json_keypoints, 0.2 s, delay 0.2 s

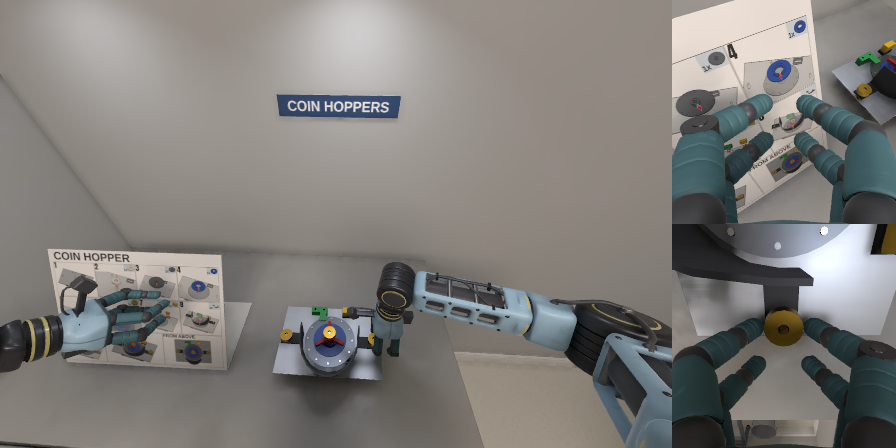R 403 -152 67, 0 0 -100, 99 -16 0, 31, tips 19 -24 131, 19 24 131, -19 23 131, -19 -24 132. L 443 333 227, 62 -53 -57, -64 -76 0, 18, tips 18 17 130, 19 -17 131, -19 -17 131, -19 17 131. Base. Camera 140 -6 664, 77 -9 -63, -11 -99 0
{"right": {"points": [402.9, -152.2, 187.4, 377.3, -147.6, 67.5, 427.8, -155.9, 67.3], "thumb": [18.7, -23.8, 130.8], "index": [18.6, 23.6, 130.8], "middle": [-18.6, 23.4, 130.9], "ring": [-18.6, -24.4, 131.7]}, "left": {"points": [368.4, 396.1, 296.0, 431.2, 318.0, 227.3, 455.6, 347.0, 227.1], "thumb": [18.4, 17.3, 130.4], "index": [18.6, -16.9, 130.9], "middle": [-18.6, -17.1, 130.8], "ring": [-18.6, 16.9, 130.6]}, "base": [0.0, 0.0, 0.000]}

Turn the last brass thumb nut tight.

{"right": {"points": [391.6, -151.5, 187.6, 366.2, -146.8, 67.6, 416.9, -155.0, 67.6], "thumb": [18.4, -23.5, 130.3], "index": [18.6, 23.7, 130.7], "middle": [-18.6, 23.7, 131.0], "ring": [-18.6, -24.0, 131.6]}, "left": {"points": [366.5, 394.2, 297.5, 429.2, 316.1, 228.7, 453.9, 345.5, 228.6], "thumb": [18.4, 17.2, 130.4], "index": [18.6, -17.4, 130.8], "middle": [-18.6, -17.2, 130.8], "ring": [-18.6, 16.8, 130.6]}, "base": [0.1, 0.1, 0.000]}
